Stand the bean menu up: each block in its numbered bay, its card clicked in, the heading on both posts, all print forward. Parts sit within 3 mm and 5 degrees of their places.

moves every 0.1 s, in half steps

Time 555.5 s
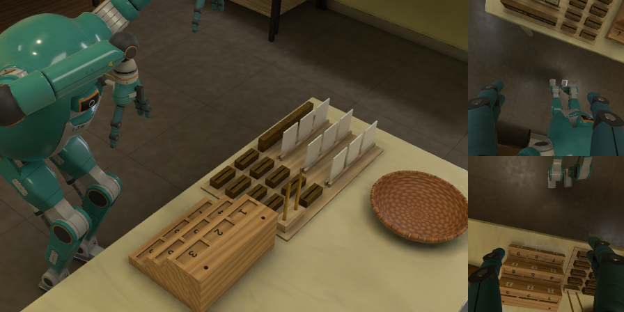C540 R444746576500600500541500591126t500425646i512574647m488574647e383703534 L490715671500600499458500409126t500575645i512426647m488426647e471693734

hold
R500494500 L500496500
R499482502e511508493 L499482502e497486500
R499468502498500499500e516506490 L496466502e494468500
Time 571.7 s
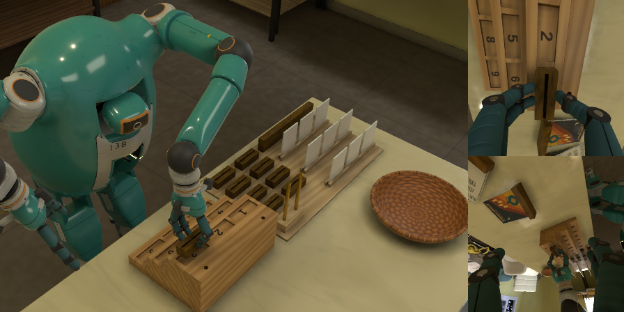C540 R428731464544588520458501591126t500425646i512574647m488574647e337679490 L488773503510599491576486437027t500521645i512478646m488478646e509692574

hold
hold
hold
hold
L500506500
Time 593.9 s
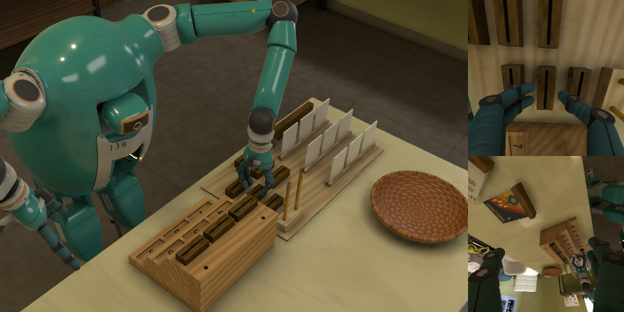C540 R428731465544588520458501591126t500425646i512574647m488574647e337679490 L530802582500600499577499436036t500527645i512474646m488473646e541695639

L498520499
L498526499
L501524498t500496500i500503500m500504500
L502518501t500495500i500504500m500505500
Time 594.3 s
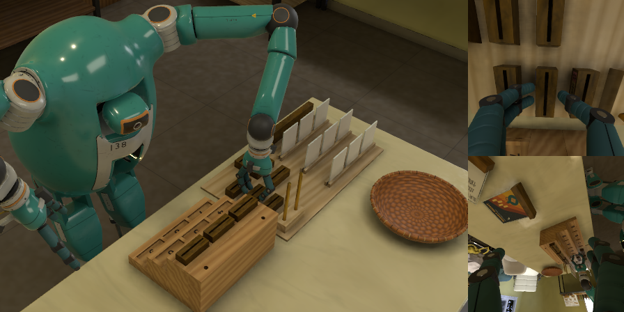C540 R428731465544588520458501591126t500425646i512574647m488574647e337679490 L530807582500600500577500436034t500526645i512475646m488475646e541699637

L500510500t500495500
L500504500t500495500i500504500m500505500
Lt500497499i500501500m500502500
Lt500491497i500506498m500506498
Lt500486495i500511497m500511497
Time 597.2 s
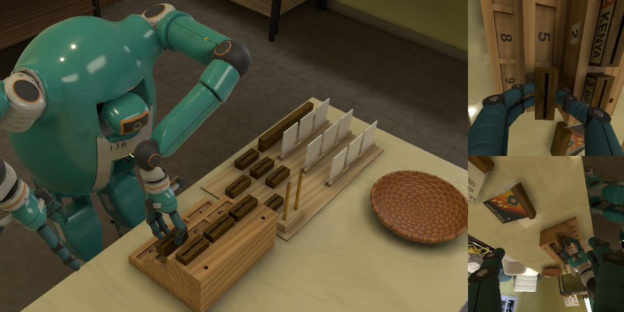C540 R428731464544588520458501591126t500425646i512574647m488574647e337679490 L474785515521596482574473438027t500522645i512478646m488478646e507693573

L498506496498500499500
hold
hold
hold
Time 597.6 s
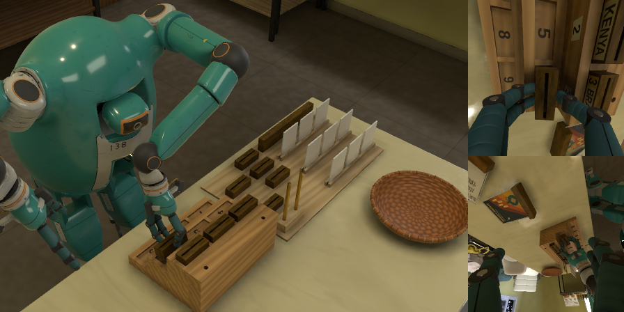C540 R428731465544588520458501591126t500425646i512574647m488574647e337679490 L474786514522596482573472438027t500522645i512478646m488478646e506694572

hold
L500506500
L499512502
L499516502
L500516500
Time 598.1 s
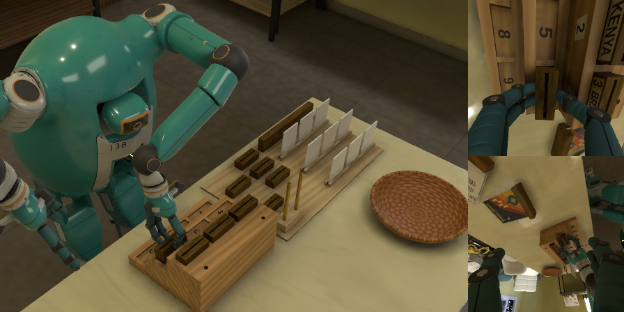C540 R428731465544588520458501591126t500425646i512574647m488574647e337679490 L474788515521596482573472438027t500522645i512478646m488478646e506695572

L500512500500498500500
L500508500
hold
hold
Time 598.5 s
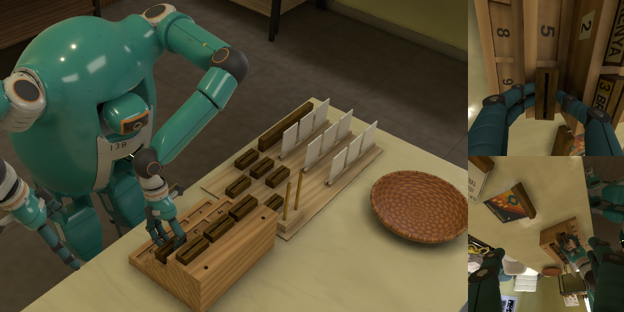C540 R428731465544588520458501591126t500425646i512574647m488574647e337679490 L474790514522596482574472439027t500522645i512478646m488478646e506696572

hold
L500498500t500492498i500507498m500507498
Lt500499500i500501500m500501500
L500498500t500502500i500498500m500498500
L499498502t500502500i500497500m500497500
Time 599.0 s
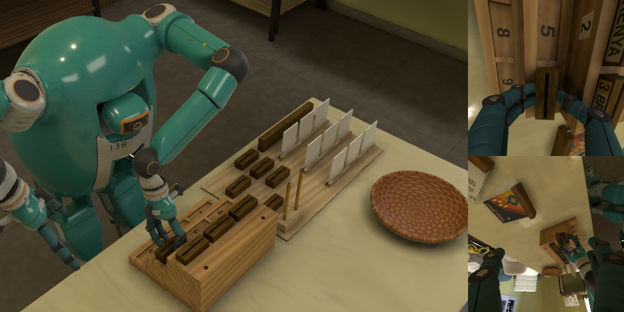C540 R428731465544588520458501591126t500425646i512574647m488574647e337679490 L474790514522596482574472439029t500523646i512477647m488477647e506696572

Lt500503500i500497500m500497500
hold
L500500500
L500498500
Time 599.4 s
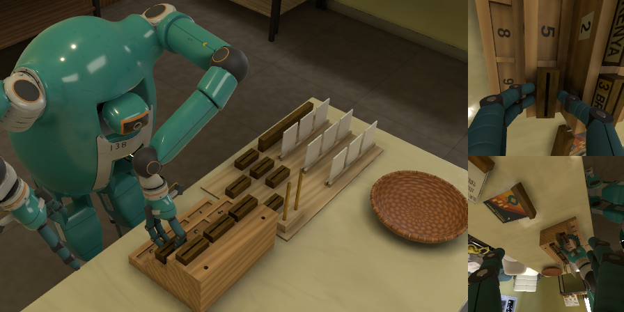C540 R428731465544588520458501591126t500425646i512574647m488574647e337679490 L474790515522596482574472439035t500526646i512474647m488474647e506696572

L499494502
L497488503
L497484503
L496478502
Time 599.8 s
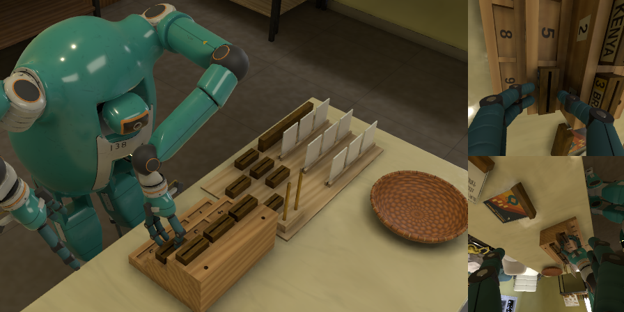C540 R428731465544588520458501591126t500425646i512574647m488574647e337679490 L473788515522596482574472439035t500526646i512474647m488474647e506694572

L496474507t500501500
L505478525502500501500m500499500
L518490547505500504500
L534502568503500505500
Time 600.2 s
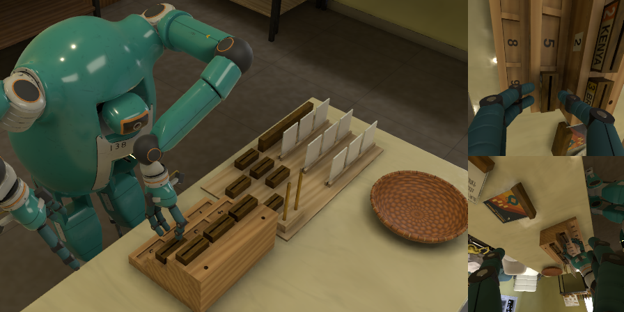C540 R428731464544588520458501591126t500425646i512574647m488574647e337679490 L474783520521596483574473438036t500527646i512474647m488474647e510691576

L545508586505500507500e557484557
L548510594505500507500i500499500e558484565
L550508595506500505500e558486571
L551510594506500505500e557494575
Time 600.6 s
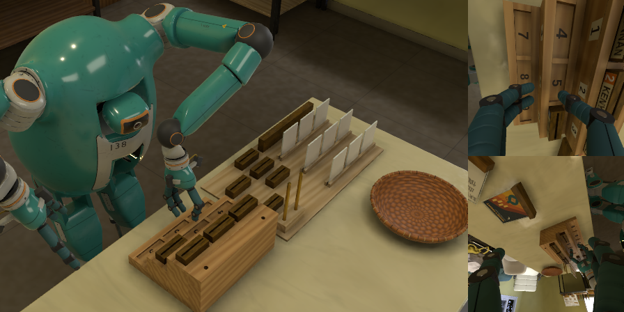C540 R428731465544588520458501591126t500425646i512574647m488574647e337679490 L484785540516598486575478438037t500527646i512474647m488474647e522687589

L554508594506500505500e553492582
L555508592506500505500e548492588
L555510592506500505500e543494592
L553514592506500505500e537498595
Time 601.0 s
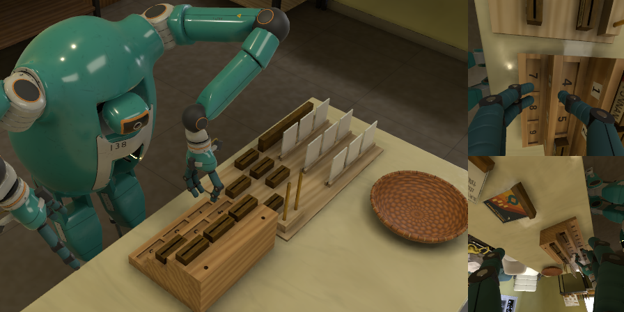C540 R428731465544588520458501591126t500425646i512574647m488574647e337679490 L496787560512599489576484437037t500527646i512473647m488473647e533686608

L554516591506500505500e532500598
L555518589505500507500e525502603
L554522591506500505500e519504603
L554520591505500504500e508502602
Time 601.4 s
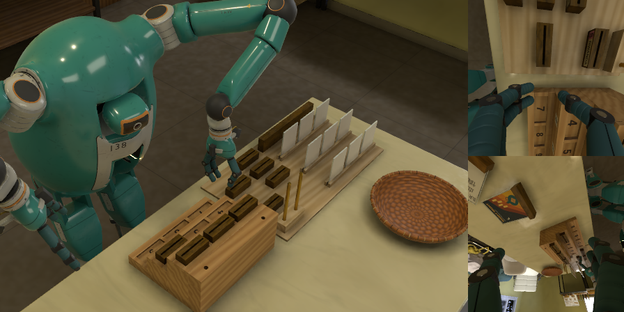C540 R428731465544588520458500591126t500425646i512574647m488574647e337679490 L508791579508599493576489436037t500527646i512473647m488473647e539687630

L552522590505500504500
L550524593506500505500e497514611
L546520594506500505500e489518620
L542516599506500505500e477522625
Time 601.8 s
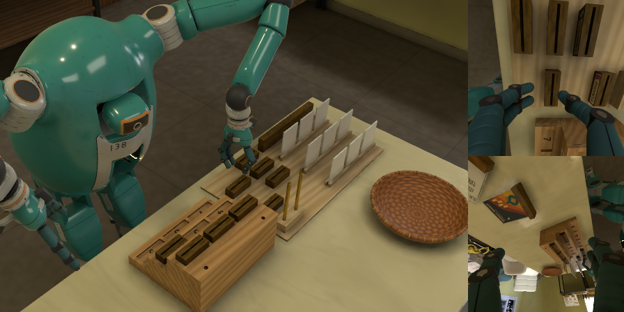C540 R428731464544588520458501591126t500425646i512574647m488574647e337679490 L518796599504600496577494436037t500527646i512473647m488473647e538689654

L537514598505500504500e468512615
L530514591505500504500e463510602
L520516581505500504500
L514516557
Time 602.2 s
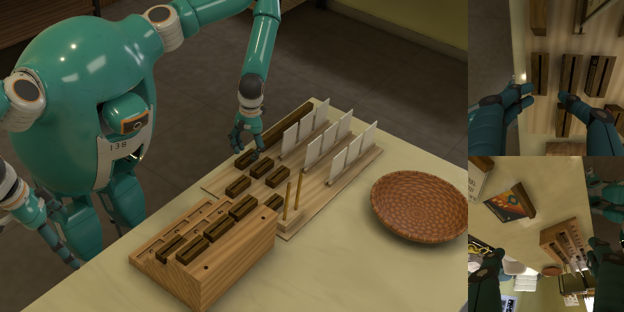C540 R428731465544588520458501591126t500425646i512574647m488574647e337679490 L524798617501600499577498436037t500527646i512473647m488473647e530692676

L507522532502500501500
L502514513
L500506503
hold
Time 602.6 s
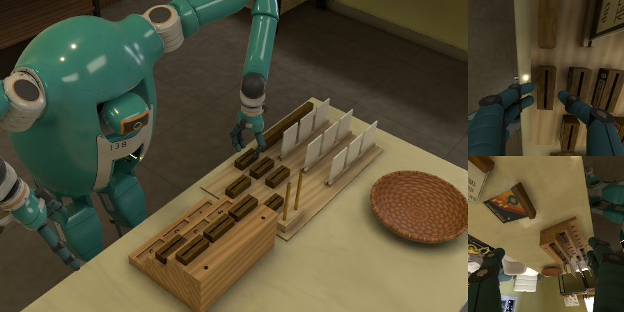C540 R428731464544588520458501591126t500425646i512574647m488574647e337679490 L525802623500600500577500436037t500527646i512473647m488473647e529693679

hold
hold
L501510498
L500520500
L500526500
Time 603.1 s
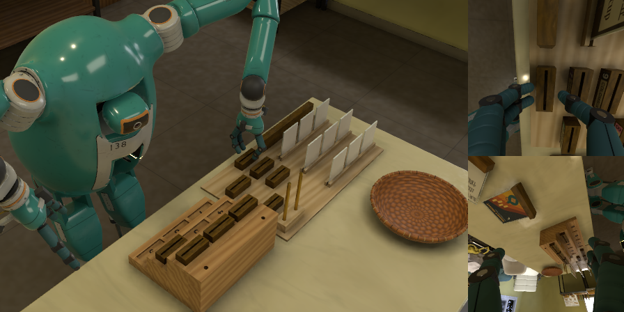C540 R428731465544588520458501591126t500425646i512574647m488574647e337679490 L525804623500600500577499436037t500527646i512473647m488473647e530694677

L500524500t500495500i500504500m500504500
L500518500i500505500m500505500
L500510500t500495500i500505500m500505500
Lt500495500i500505500m500505500
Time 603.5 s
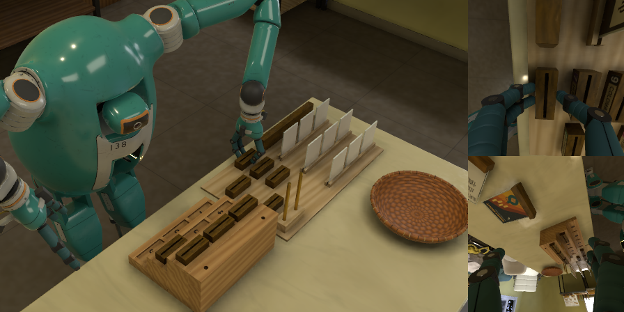C540 R428731465544588520458501591126t500425646i512574647m488574647e337679490 L526808623500600500577500436030t500524646i512477647m488477647e532696675

Lt500496499i500502499m500503499
Lt500490497i500507498m500507498
Lt500484494i500511496m500512496
Lt500484494i500513496m500513496
L500492500t500483494i500514496m500514496
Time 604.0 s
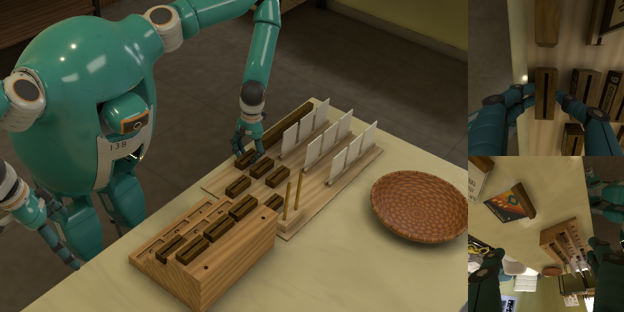C540 R428731465544588520458501591126t500425646i512574647m488574647e337679490 L526808623500600500577500436027t500521645i512478646m488478647e532696675

L498482496t500484494
L495468478498500499500
L491456455i500513496
L483454430498500496500
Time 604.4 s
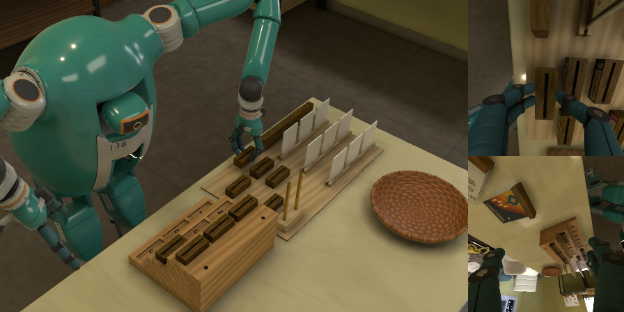C540 R428731465544588520458501591126t500425646i512574647m488574647e337679490 L524800616501600499577498436026t500522645i512478646m488478647e531694675

L477458410497500495500e529490433
L471462402494500495500e530490415
L467464400494500495500e527490410
L463466405495500493500e522494406
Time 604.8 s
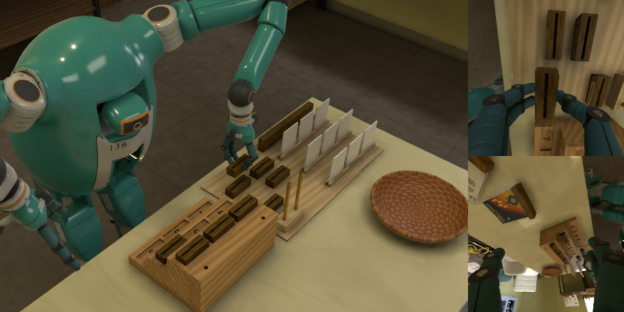C540 R428731464544588520458500591126t500425646i512574647m488574647e337679490 L519793598505600496576493436026t500522645i512478646m488478647e537692658

L458466404495500493500e518492402
L456472404494500495500e510496396
L456474404492500493500e503496395
L456478404492500493500e494498393
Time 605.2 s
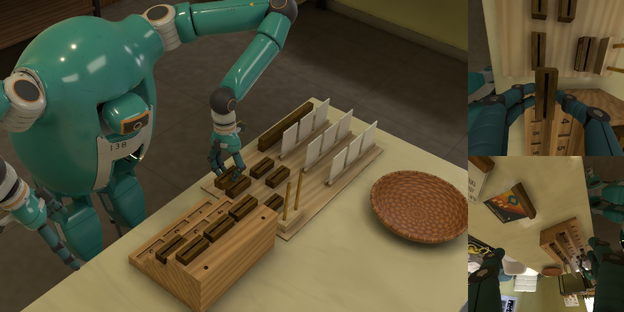C540 R428731464544588520458501591126t500425646i512574647m488574647e337679490 L508786575511599491576486437026t500522645i512478646m488478647e540691636

L454484403492500493500e487502389
L454490400494500492500e480504388
L453496402494500492500e471510389
L455494401492500493500e465508399
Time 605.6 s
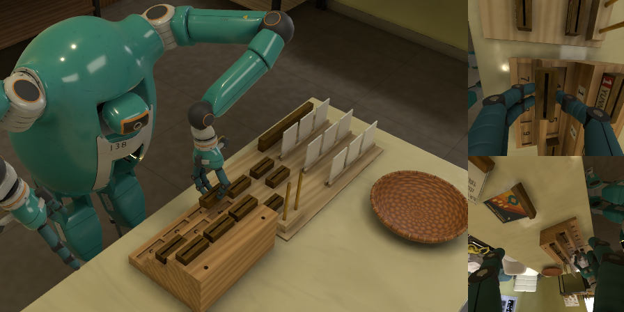C540 R428731464544588519458501591126t500425646i512574647m488574647e337679490 L498784554516598487575479437026t500522645i512478646m488478647e536692612

L457494403492500493500
L460496408492500493500
L464500419494500495500
L476510445495502496500
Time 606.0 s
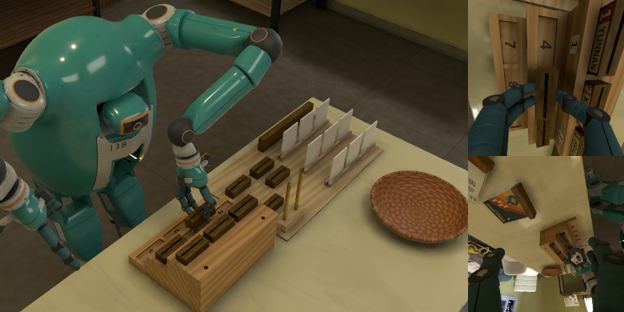C540 R428731464544588520458501591126t500425646i512574647m488574647e337679490 L490784535520596483574473438026t500522645i512478646m488478647e528694594

L486516470497502497500
L495514490
L498506499
hold
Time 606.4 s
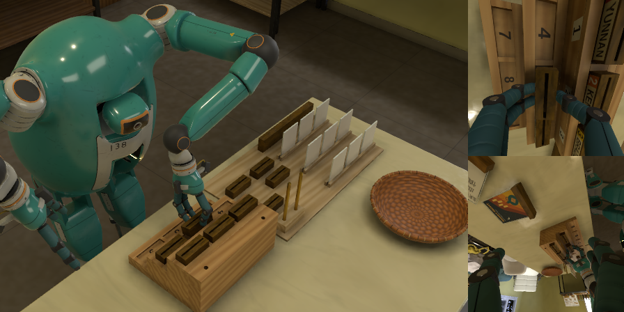C540 R428731465544588520458501591126t500425646i512574647m488574647e337679490 L489786533521596482574472438026t500522645i512478646m488478647e525697590

hold
hold
L500508500
L500514500499500502500e500504497
L500516500
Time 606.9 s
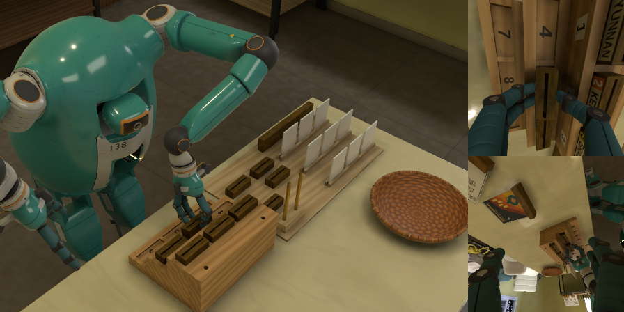C540 R428731464544588520458501591126t500425646i512574647m488574647e337679490 L489788533520596481574472438026t500522645i512478646m488478647e525698590

L500514500
L500512500
L500508500
hold
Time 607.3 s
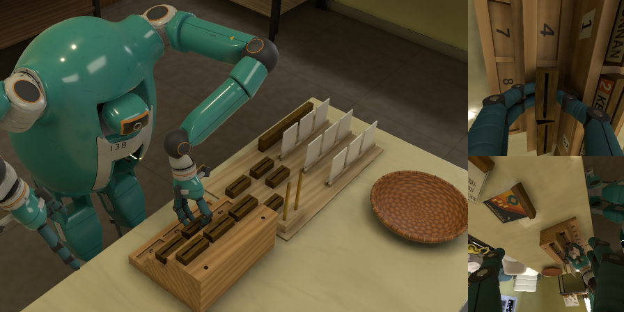C540 R428731465544588520458501591126t500425646i512574647m488574647e337679490 L489790533520596481574472438026t500522645i512478646m488478647e525699589

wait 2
Lt500492497i500507498m500507498
L500498500t500499500i500501500m500501500
Lt500502500i500498500m500498500
Lt500502500i500497500m500497500
Lt500503500i500496500m500496500
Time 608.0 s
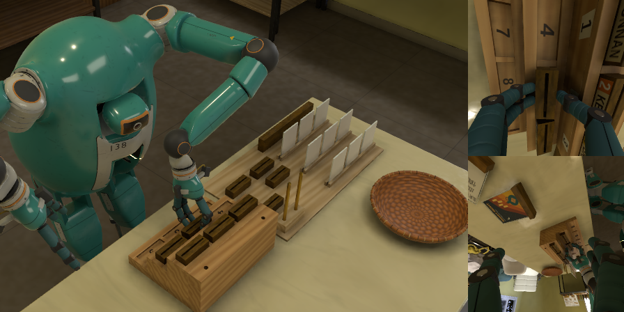C540 R428731465544588520458501591126t500425646i512574647m488574647e337679490 L489790533520596481574472438032t500524646i512476647m488476647e525699589

hold
Li500499500
L499496502
L499492502
